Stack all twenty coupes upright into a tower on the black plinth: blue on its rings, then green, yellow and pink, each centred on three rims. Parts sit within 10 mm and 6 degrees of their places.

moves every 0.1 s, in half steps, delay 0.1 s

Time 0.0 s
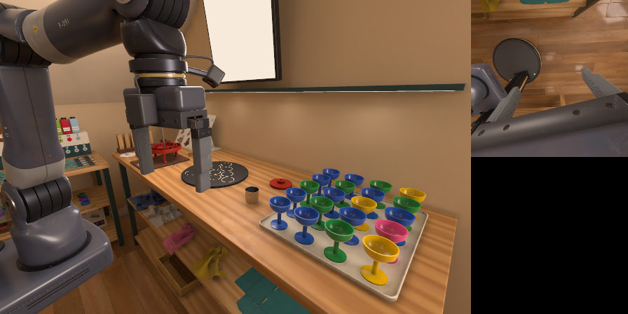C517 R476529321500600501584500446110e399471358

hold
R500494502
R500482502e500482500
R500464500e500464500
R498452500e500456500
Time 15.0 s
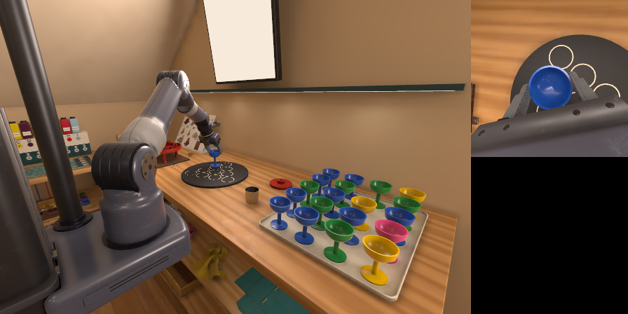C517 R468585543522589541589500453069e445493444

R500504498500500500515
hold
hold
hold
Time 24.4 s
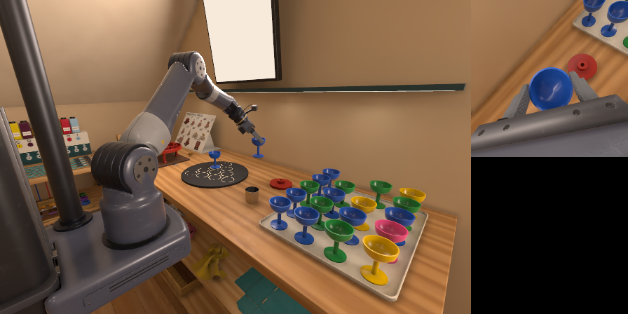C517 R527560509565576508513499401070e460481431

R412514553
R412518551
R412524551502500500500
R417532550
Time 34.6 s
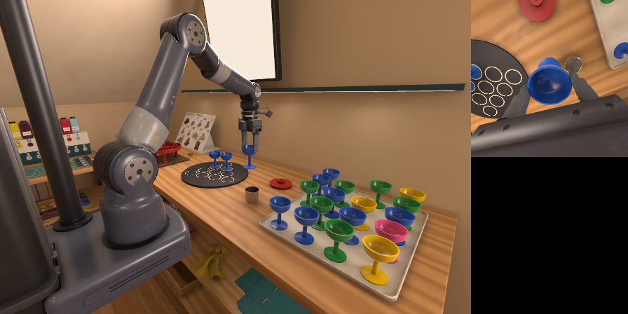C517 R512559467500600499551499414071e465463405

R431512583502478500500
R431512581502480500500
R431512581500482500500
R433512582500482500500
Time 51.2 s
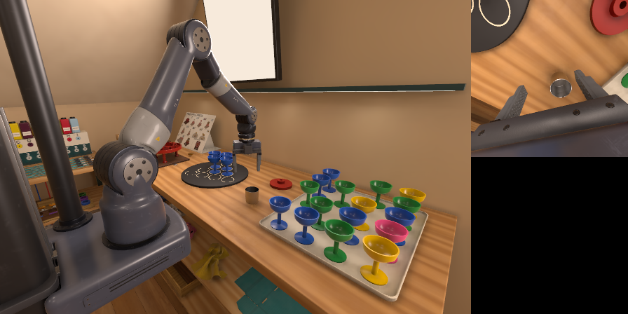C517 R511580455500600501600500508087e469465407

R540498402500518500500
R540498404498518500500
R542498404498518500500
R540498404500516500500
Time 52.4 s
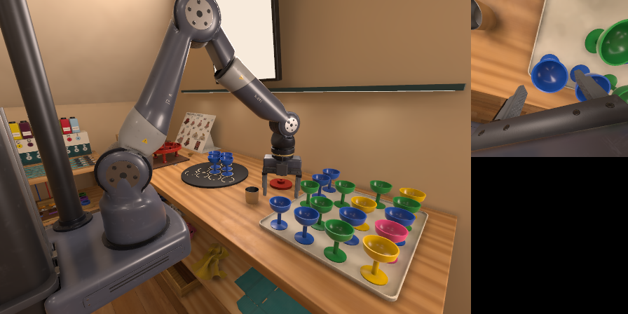C517 R534580401500600501598500479087e478460381

hold
hold
hold
R498500502
hold
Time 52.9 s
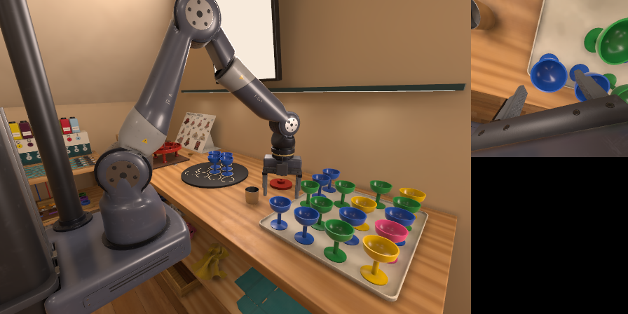C517 R534580401500600500598500479087e478460382

hold
hold
R500516500
R500532502500502500500
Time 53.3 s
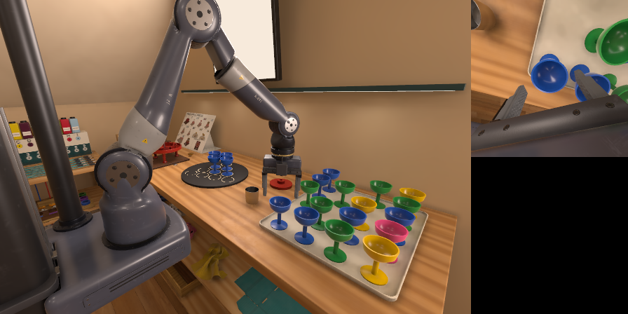C517 R534581402500600500598500479087e479461382

R500536502
R500530500500500500497
R500520500
R500510500
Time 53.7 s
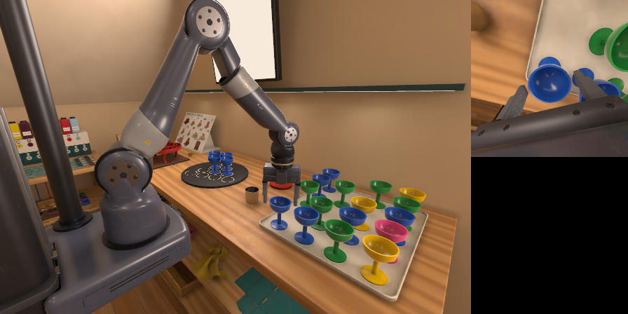C517 R534588402500600500598500478084e482464383

hold
hold
R498500498500500500481
hold
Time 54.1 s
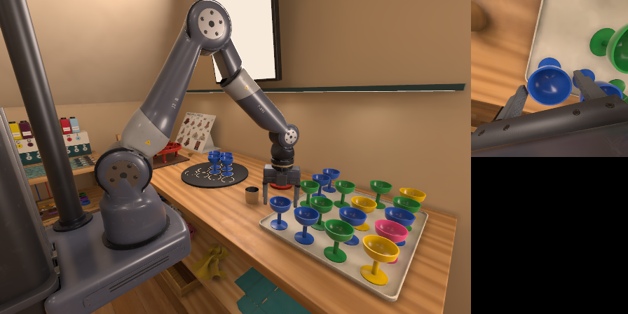C517 R534588402500600500598500478080e483464384

hold
hold
hold
R500500500500500500493
R500500500500500500504
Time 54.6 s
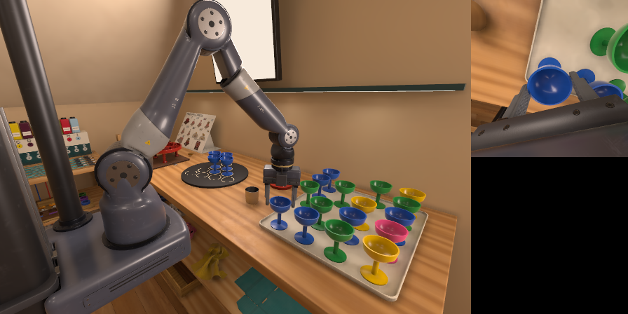C517 R534589402500600500598500478071e483464384

hold
hold
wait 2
R498474498
R498446498
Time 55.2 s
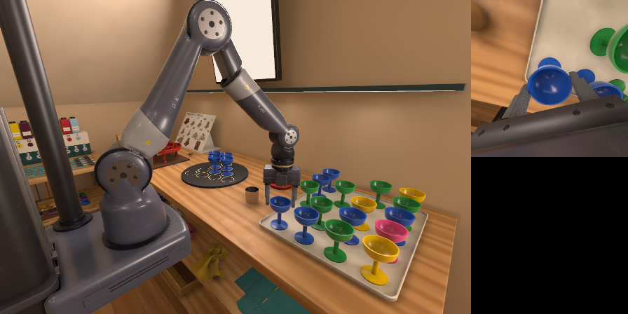C517 R534588402500600500598500478071e483464384

R498418498500500498500
R496400502
R489392511
R482396522
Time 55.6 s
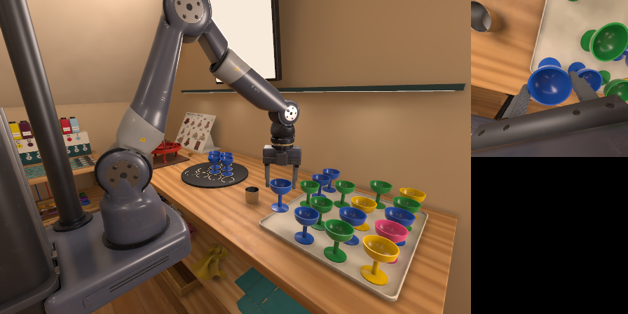C517 R534569403501600500598499478071e473458380

R471408543
R460426560
R450452577
R443476587
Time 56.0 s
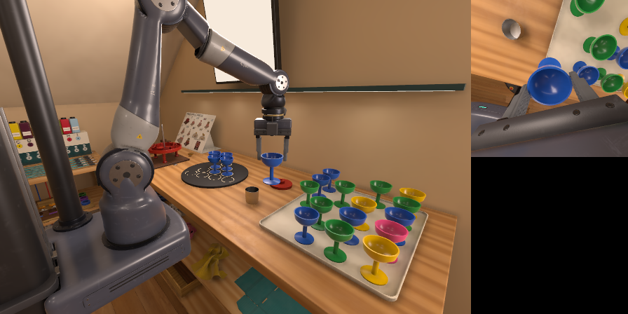C517 R527551413501600500598499478071e460453379

R441498590
R439512590
R439520590
R441522590
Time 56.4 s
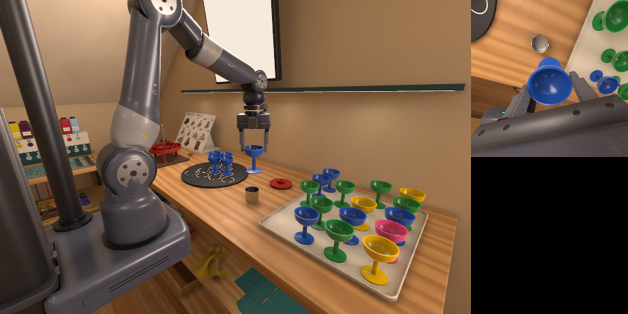C517 R512552436501600499598499478071e456453386

R441522590
R441522590
R441522588
R441522590
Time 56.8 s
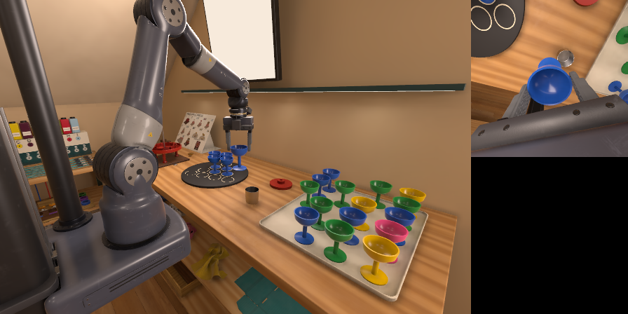C517 R500556453501600499598499478071e456455393

R443522591
R443522589502500500500
R441522588
R441524588
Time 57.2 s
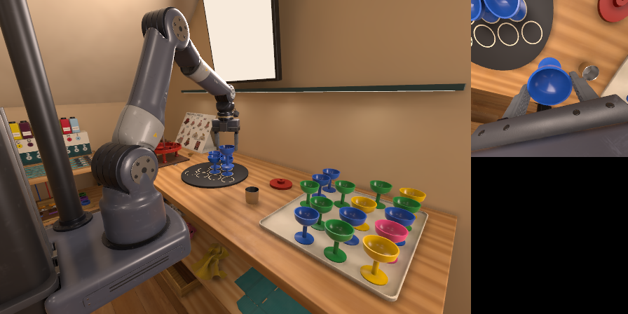C517 R487561473501600499598499478071e454459405

R443532587
R445538585
R448550577
R455562566
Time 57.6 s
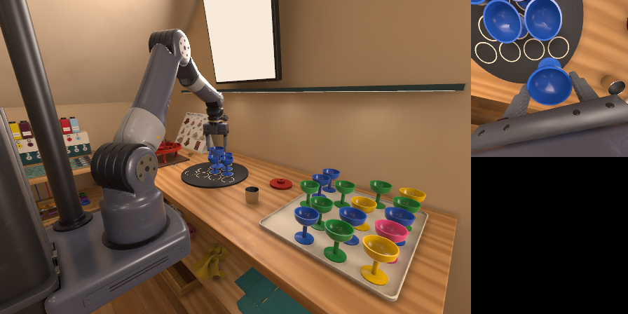C517 R473570495501600499598499478071e451470423

R471562543
R488552521
R497528506
R500508498502500500500
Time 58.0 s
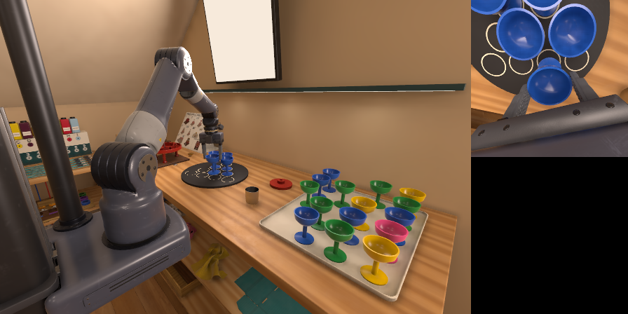C517 R469581501500600500598500478071e451477431

hold
hold
R500498498
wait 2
R500498496
hold
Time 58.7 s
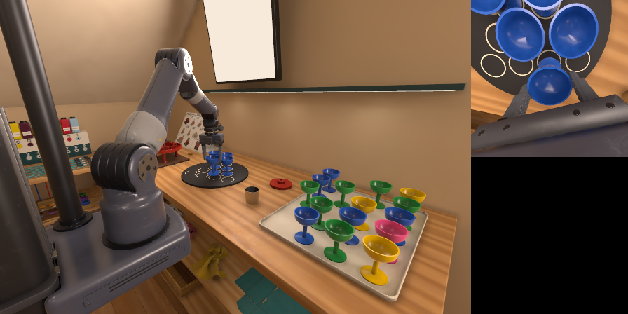C517 R469581501500600500598500478071e451477431

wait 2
R502506502
R505516507
R505522507
R502520502
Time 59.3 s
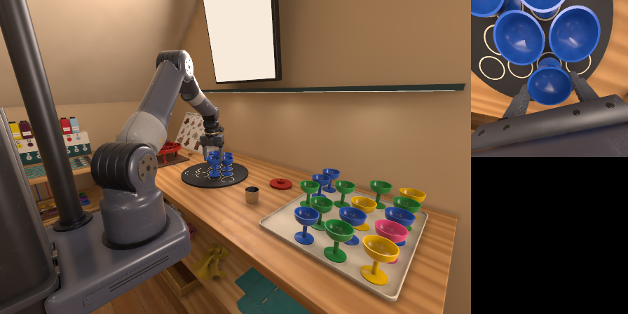C517 R470584502500600500598500478071e451479432

R500514500
R500508498500500500514
R500502498
hold
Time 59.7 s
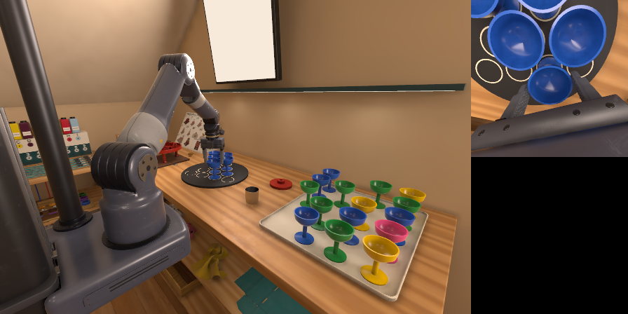C517 R470587503500600500598500478079e452481434

hold
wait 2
R503474494
R509452489
R532444465502506500500
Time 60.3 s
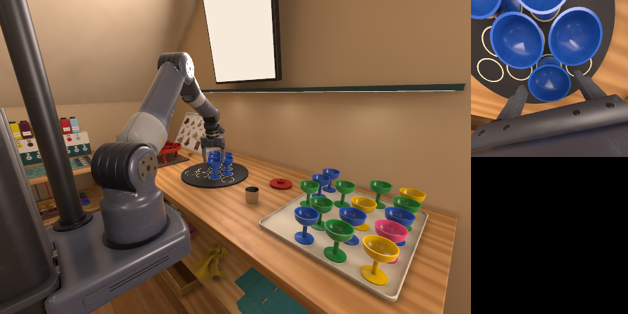C517 R471582502500600500598500478085e452478432

R554452439502512500503
R570470423502514500500
R575488419502516500500
R577498417502520498500
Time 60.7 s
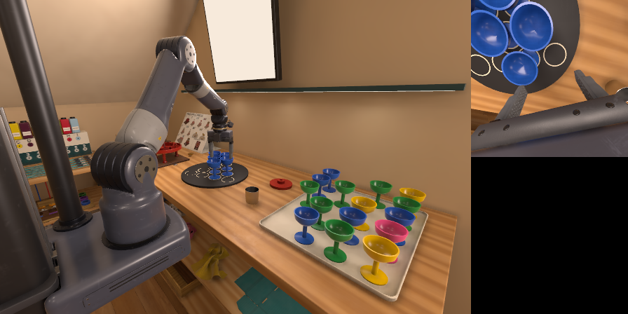C517 R483575489500600502595500470088e455471423

R577500417502522498500
R575502417502524498500
R577502417502526498500
R577502417502526498500
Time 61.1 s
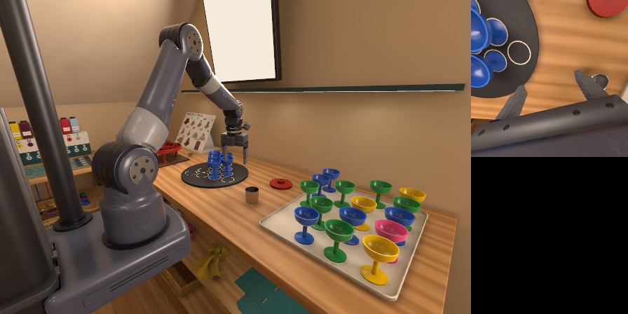C517 R502576470502600504587500451088e464465411

R577502417504526496500
R577502419504528496500
R577502419502530496500
R575502419502530496500
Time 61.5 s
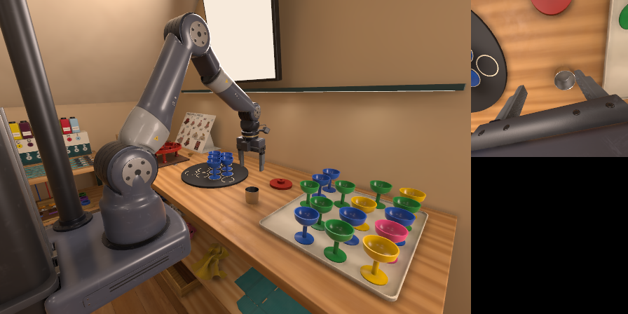C517 R519576452505600506575501434088e470463402

R577502417502530496500
R577502417502528496500
R577504419500528496500
R577502417500530496500
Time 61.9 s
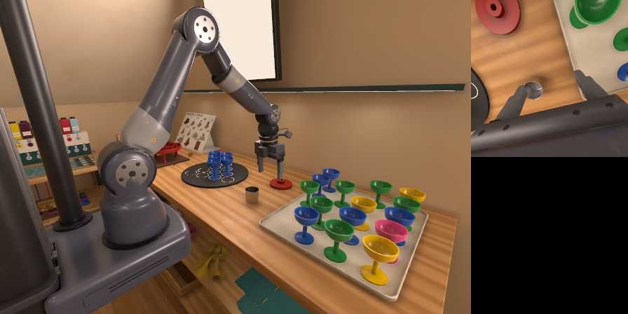C517 R534577437508599507561501421088e475463396

R577502417502530496500
R577502417502528496500
R577502417500526496500
R577502419500526496500
